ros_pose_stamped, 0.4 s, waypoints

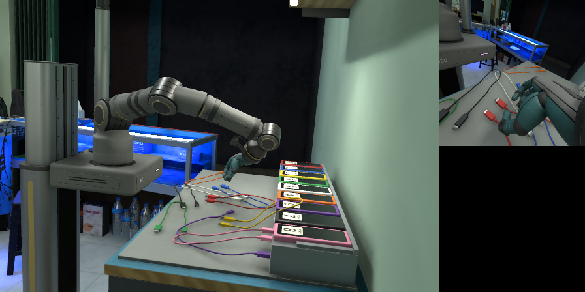R 439 -18 933, -48 -17 -86, -31 95 -2, 14, tips 14 21 91, 14 58 91, 5 37 62. Base. Camera 618 -1233 1250, -16 97 -17, 98 17 6
pose: {position: {x: 0.4386, y: -0.0180, z: 0.9334}, orientation: {x: 0.147, y: -0.954, z: 0.049, w: 0.258}}
gripper: {position: 0.0141}
thumb: {thumb_x: 0.0143, thumb_y: 0.0208, thumb_z: 0.0906}
index: {index_x: 0.0141, index_y: 0.0582, index_z: 0.0912}
middle: {middle_x: 0.0054, middle_y: 0.0366, middle_z: 0.0621}
base: {forward: 0.0000, left: 0.0000, turn_left: 0.000}

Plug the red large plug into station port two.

pose: {position: {x: 0.4287, y: 0.0219, z: 0.8916}, orientation: {x: 0.062, y: -0.964, z: 0.016, w: 0.259}}
gripper: {position: 0.0138}
thumb: {thumb_x: 0.0143, thumb_y: 0.0214, thumb_z: 0.0906}
index: {index_x: 0.0137, index_y: 0.0580, index_z: 0.0911}
middle: {middle_x: 0.0055, middle_y: 0.0366, middle_z: 0.0622}
base: {forward: -0.0002, left: -0.0001, turn_left: 0.000}
